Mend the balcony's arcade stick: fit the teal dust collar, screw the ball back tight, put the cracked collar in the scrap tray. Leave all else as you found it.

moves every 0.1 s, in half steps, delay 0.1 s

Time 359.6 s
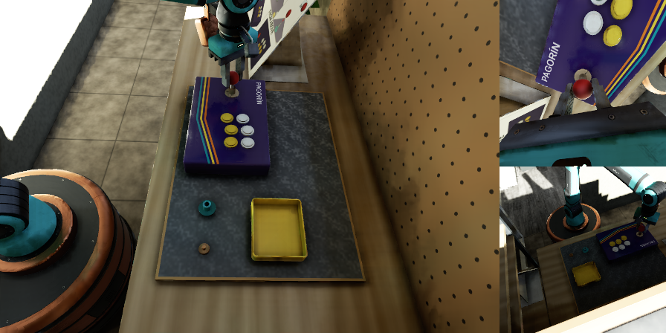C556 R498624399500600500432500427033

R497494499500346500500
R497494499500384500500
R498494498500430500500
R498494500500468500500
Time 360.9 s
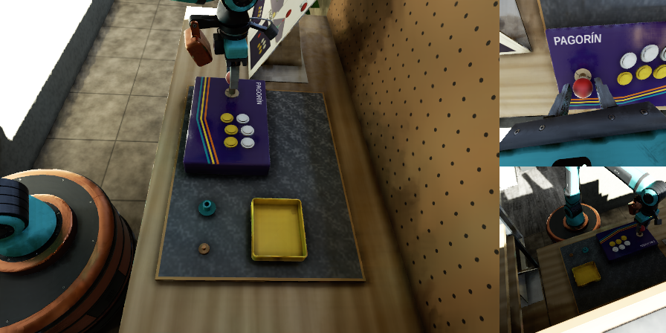C556 R498624399500600500519500402044

R498498498500546500500
R498498498500592500500
R498498500500630500500
R498498500500652500500
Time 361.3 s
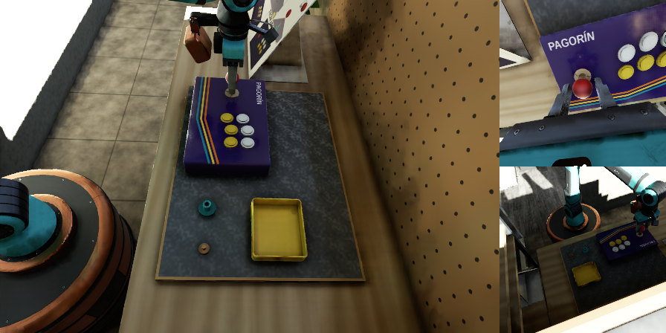C556 R498624399500600500494500400044

R498498500500658500500
R497498499500662500500
R499498498500662500500
R499498499500662500500
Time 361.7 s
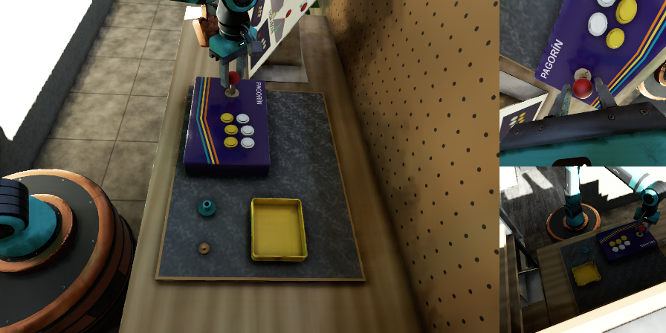C556 R498624399500600500424500436044

R498498499500662500500
R498498499501662498500
R498498500500662498500
R498498498500662498500
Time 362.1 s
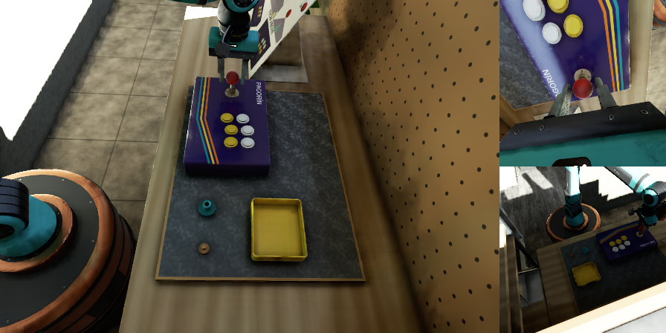C556 R498624399500600500401500514044

R498498499500662500500
R497498499500662500500
R497498500500662500500
R498498499498662499500
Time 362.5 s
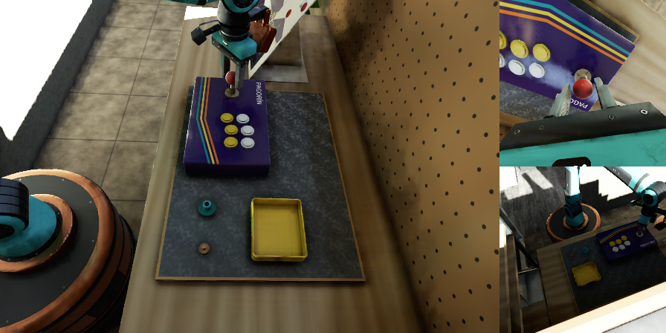C556 R498624399500600500444500583044

R498498499498662499500
R498498499500662500500
R498498500500662500500
R498498500500662500500
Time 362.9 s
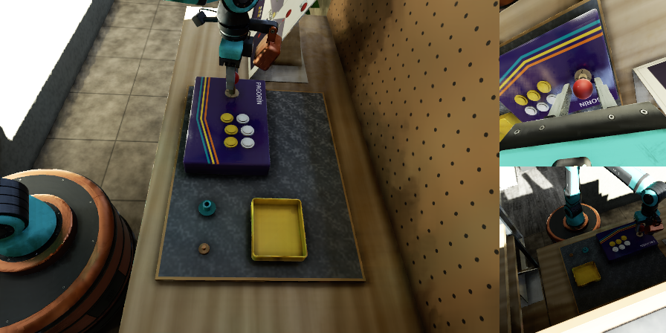C556 R498624399500600500524500597044

R499498498499662498500
R499498498499662498500
R499498499499662499500
R498498499500662500500
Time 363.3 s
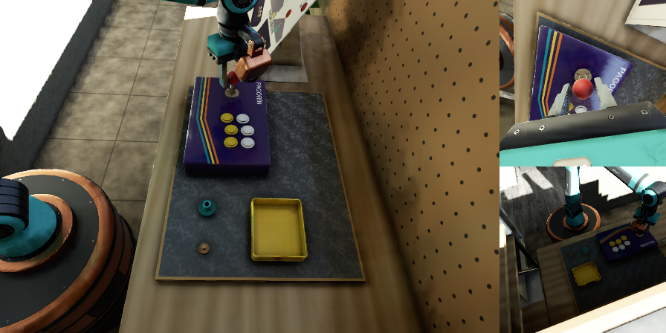C556 R498624399500600500588500548044

R500500500500662500500
R500500500500662500500
R498498500500662500500
R498498500500656500500
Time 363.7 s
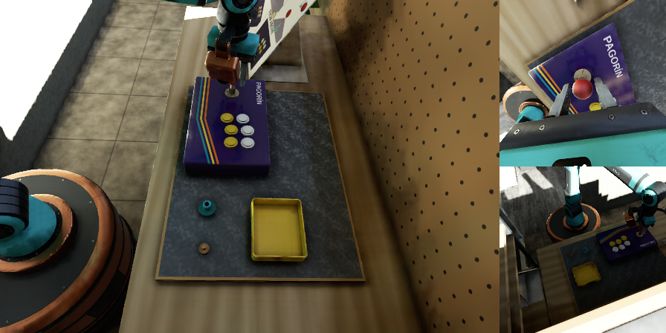C556 R498624399500600500594500467044

R497498499500616500500
R499498498500570500500
hold
R498498499502510501480
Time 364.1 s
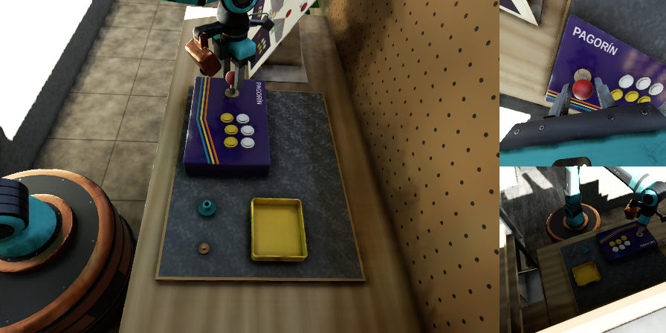C556 R498625399500600500560499420044

hold
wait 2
R498498499500492500500
R498496499500454500500
R498496499500408500500
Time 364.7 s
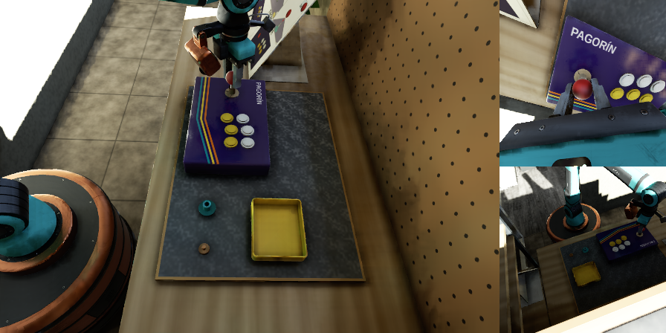C556 R498625399500600500558500418033

R498496499500370500500
R499496499500350500500
R497496500500342500500
R497496499500338500500
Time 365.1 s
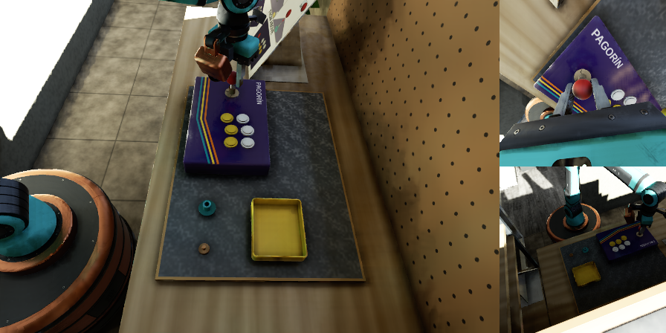C556 R498625399500600500591500459033

R498496498500338502500
R498496500500338502500
R498496500500338502500
R498496499500338500500
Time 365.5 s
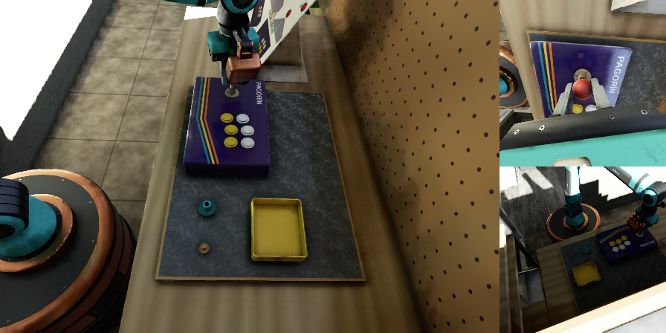C556 R498624399500600500592500540033

R498496499500338500500
R499496499500338500500
R497494499500338500500
R497494499500338500500
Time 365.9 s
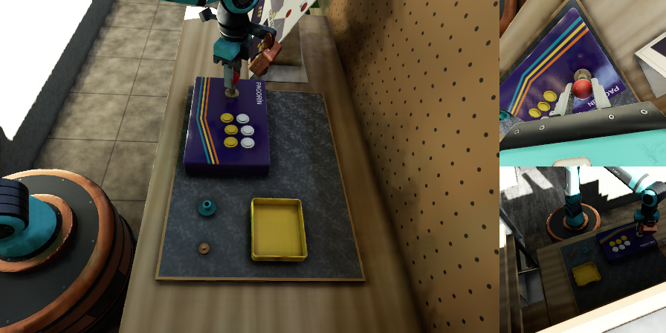C556 R498624399500600500532500595033

R498494498500338500500
R498494498500338500500
R498494499500336500500
R498494499500336500500
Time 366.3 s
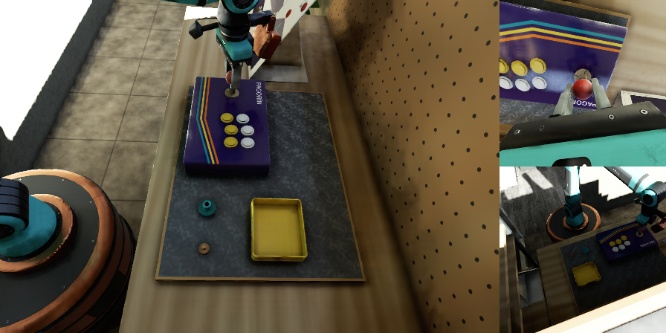C556 R498624399500600500451500587033

R498494499500336500500
R499494498500338500500
R497494499500338500500
R498494498500338500500
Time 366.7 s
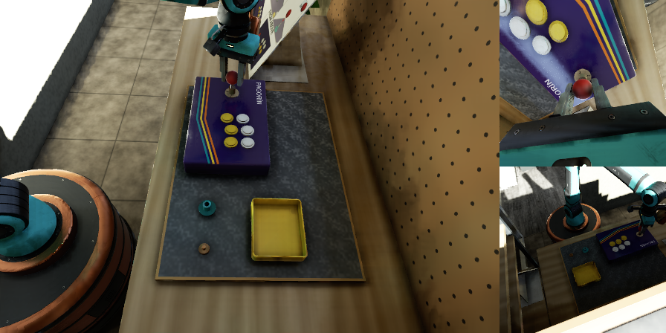C556 R498624399500600500402500522033

R498494498500338500500
R498494500500338500500
R498494499500338500500
R498494499500338500500
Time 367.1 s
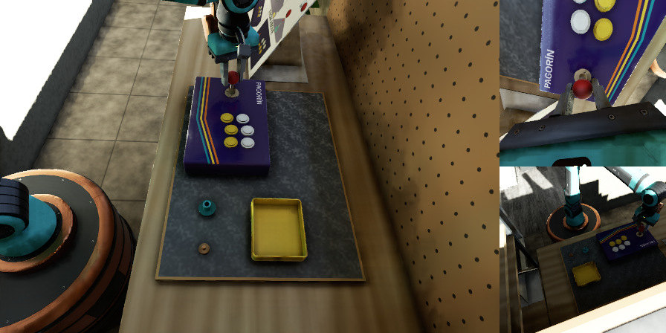C556 R498624399500600500418500442033

R499494499500338500500
R499492498500346500500
R497492499500384500500
R498494498500430500500
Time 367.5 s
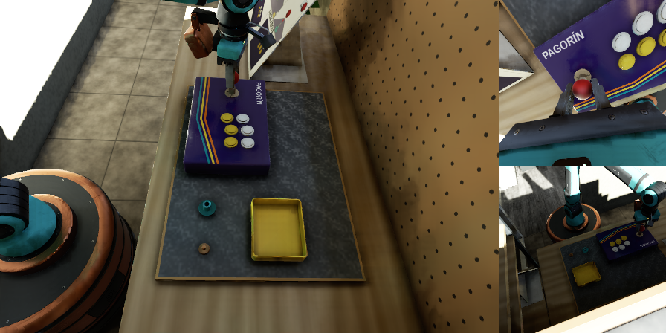C556 R498624399500600500488500401033

R498494500500468500500
hold
hold
hold
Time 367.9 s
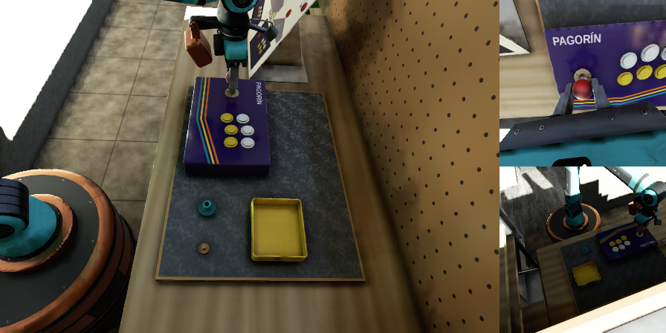C556 R498624399500600500518500402033

hold
R498494500500500500514
R498494500500500500512
hold
hold
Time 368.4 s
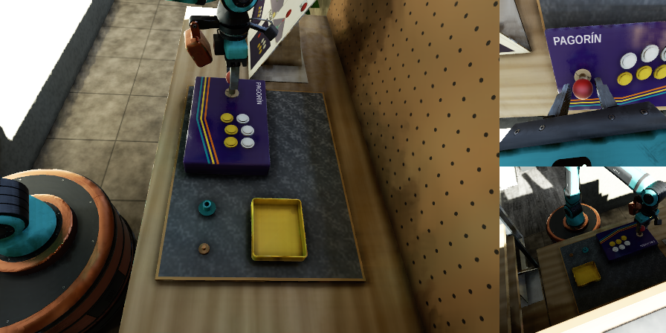C556 R498624399500600500519500402045

R498498498500508500500
R498498498500546500500
R498498498500592500500
R498498500500630500500
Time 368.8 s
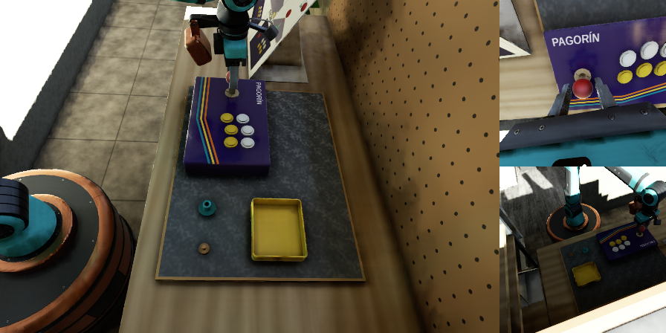C556 R498624399500600500509500400045

R498498500500652500500
R498498500500658500500
R499498498502662499500
R499498498502662499500
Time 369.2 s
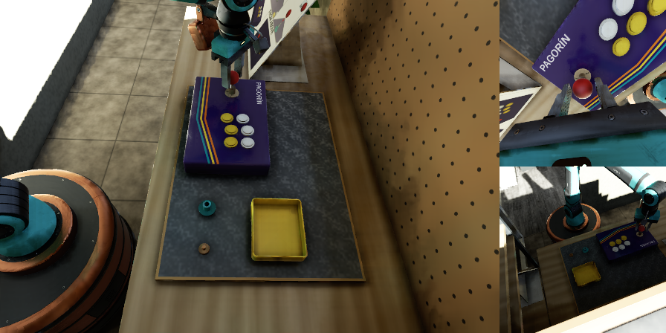C556 R498624399500600499439499421045

R499498499501662499500
R498498499500662500500
R498498499500662500500
R498498500500662500500
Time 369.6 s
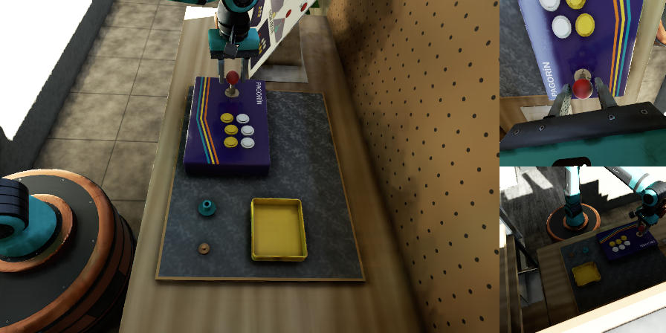C556 R498624399500600500400500493045

R498498500500662498500
R498498499500662498500
R497498499499662498500
R499498498500662500500
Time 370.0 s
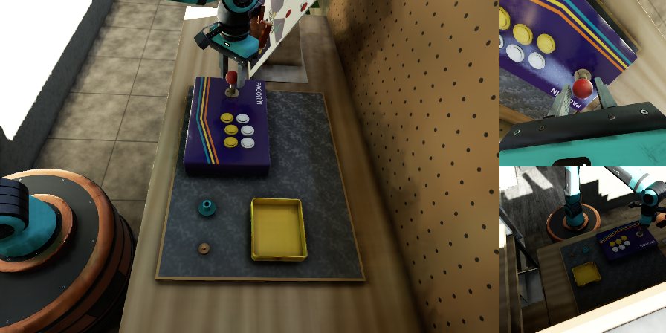C556 R498624399500600500428500569045

R498498499500662500500
R498496499500662500500
R498496499500662500500
R498496500500662500500
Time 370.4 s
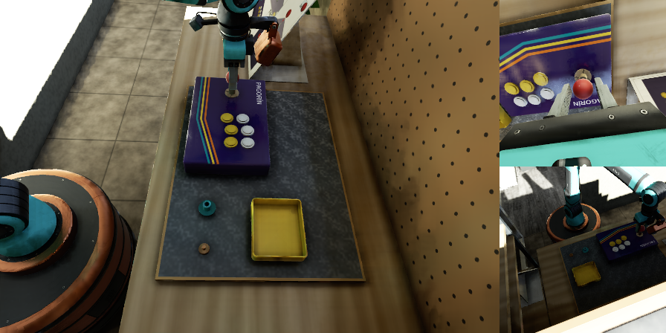C556 R498624399500600500503500600045

R498498500500662500500
R498498501500662500500
R497498499500662500500
R499498499499662499500
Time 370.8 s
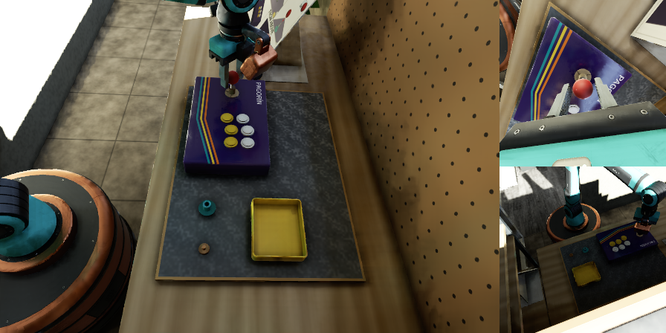C556 R498624399500600501576500565045

R498498499498662499500
R500498500500662500500
R500498500500662500500
R500498500500662502500
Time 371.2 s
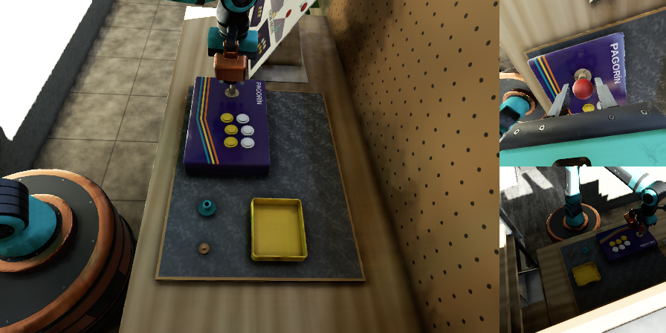C556 R498624399501600500599499487045

R498498499500656502500
R497498499500616500500
R499498498500570500500
R499498499
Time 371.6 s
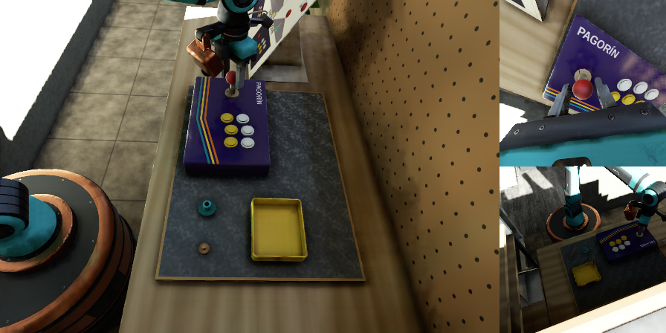C556 R498624399500600500564500423045

R498498499500510500479
hold
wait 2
R498498499500492500500
R498496499500454500500
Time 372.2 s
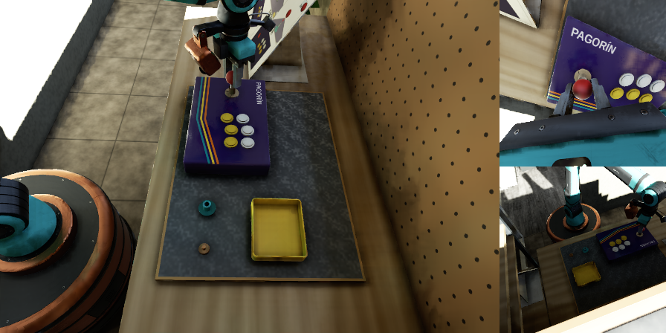C556 R498624399500600500558500418033

R498496499500408500500
R498496499500370500500
R499496499500350500500
R497496500500342500500
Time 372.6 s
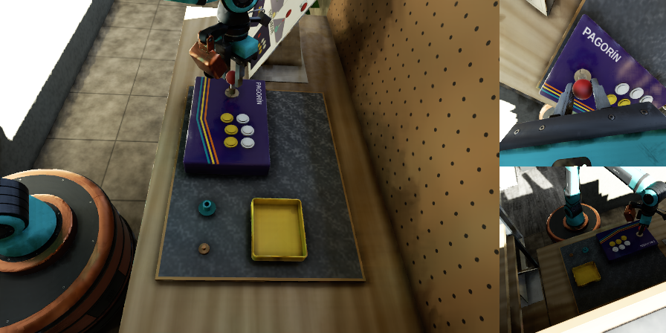C556 R498624399500600500582500442033

R497496499500338500500
R498496498500338500500
R498496498500338500500
R498496498500338500500
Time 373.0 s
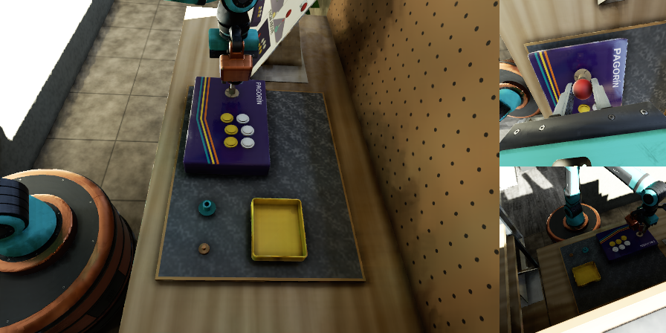C556 R498624399500600500598500520033

R498496499500338500500
R498496499500338500500
R499496499500338500500
R499494498500338500500
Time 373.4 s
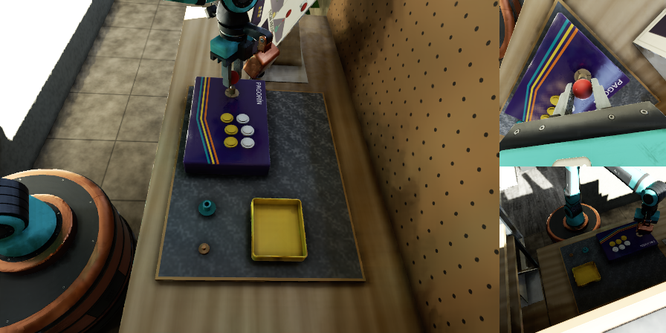C556 R498624399500600500551500586033

R497494499500338500500
R498494498500338500500
R498494498500338500500
R498494499500338500500
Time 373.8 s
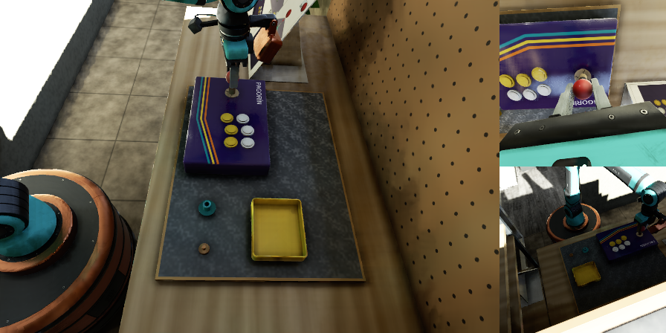C556 R498624399500600500470500595033

R498494499500336500500
R498494499500336500500
R499494498500338500500
R497494499500338500500
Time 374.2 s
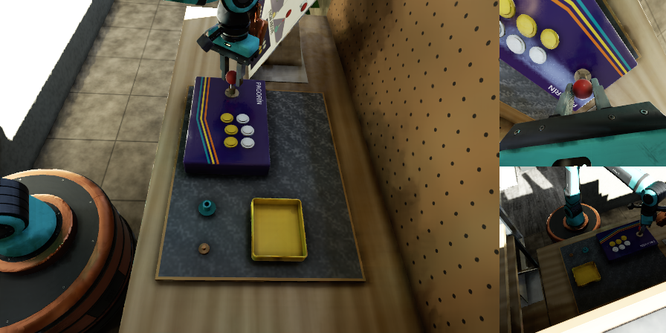C556 R498624399500600500409500542033

R498494498500338500500
R498494500500338500500
R498494500500338500500
R498494499500338500500
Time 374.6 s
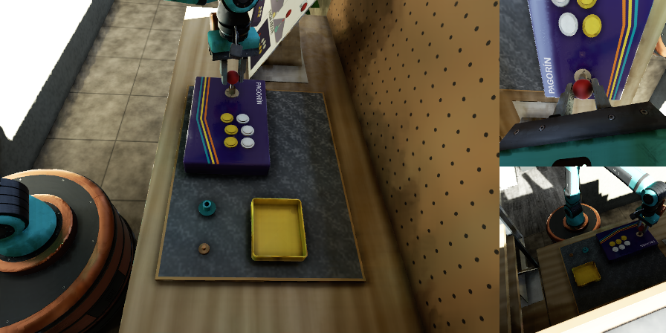C556 R498624399500600500408500460033

R498492499500338500500
R499492499500338500500
R497492499500344500500
R497492499500384500500
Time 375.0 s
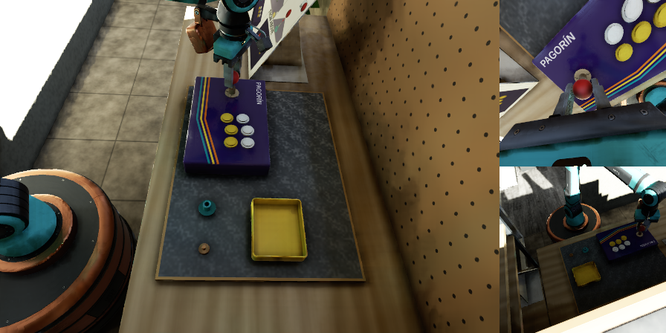C556 R498624399500600500468500405033

R498492498500428500500
hold
hold
hold
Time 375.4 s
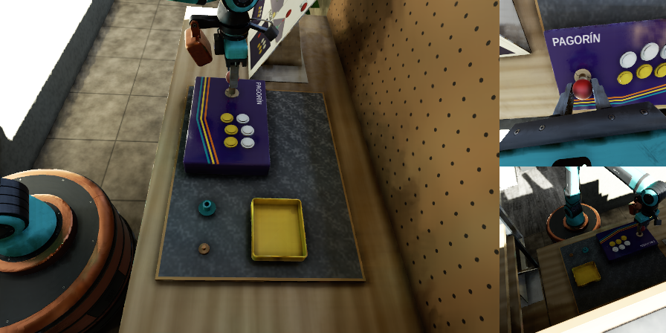C556 R498624399500600500517500402033

hold
hold
R498492500500500500514
R498492500500500500512
hold
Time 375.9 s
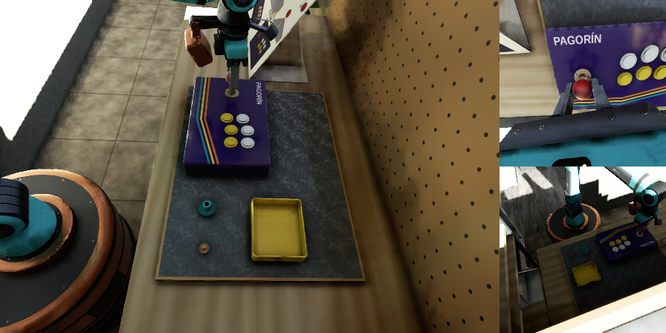C556 R498624399500600500519500402033

R498500500
R498502500500508500500
R498500500500544500500
R498498500500588500500
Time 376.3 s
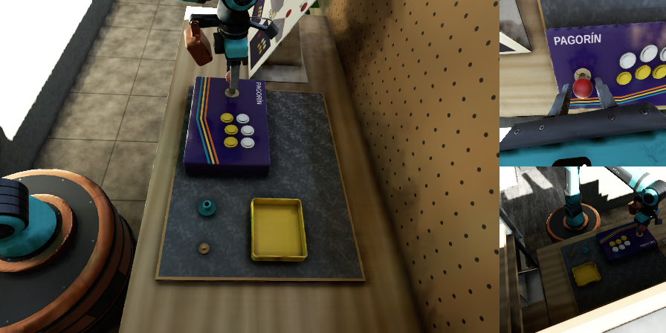C556 R498623399500600500518500402045

R498498498500624500500
R498498498500642500500
R498498498500648500500
R497498499499652498500
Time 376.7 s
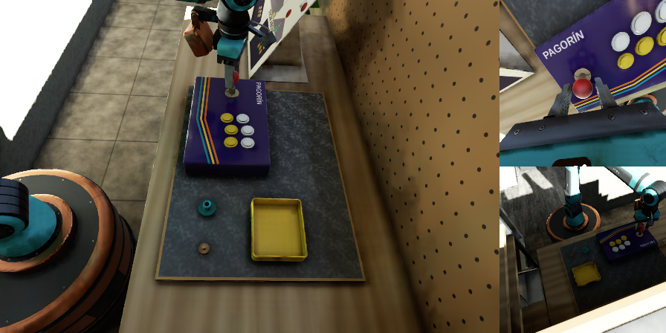C556 R498623399500600500468500405045

R500500500499652498500
R499500498502654499500
R498500499501652498500
R498498499501652498500
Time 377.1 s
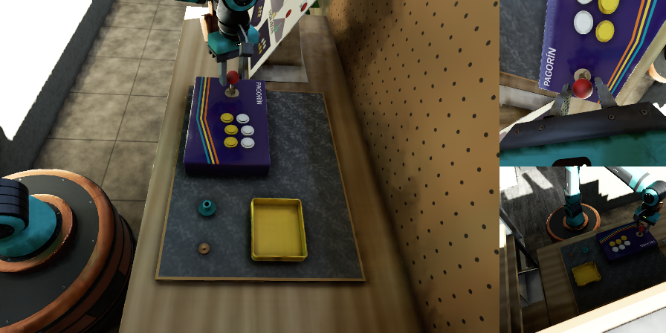C556 R498624399500600499411500455045

R498498499500652500500
R498498500500652500500
R498498500500654500500
R497498499499646498500
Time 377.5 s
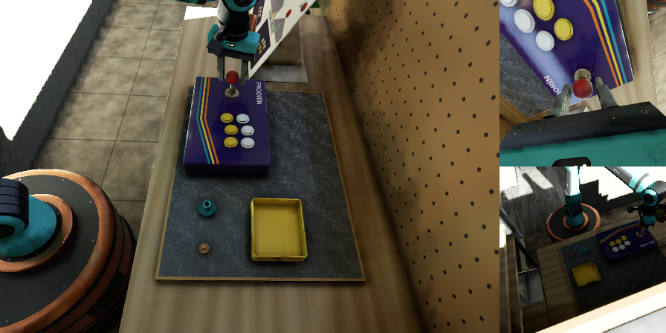C556 R498624399500600500405500531045

R497498499499610498500
R499498498
hold
R498498499500510500479
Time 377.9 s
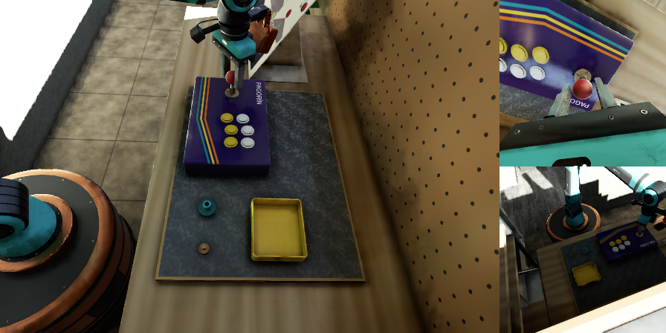C556 R498624399500600500443500582045

hold
hold
hold
R498498499500492500500
R498496499500456500500
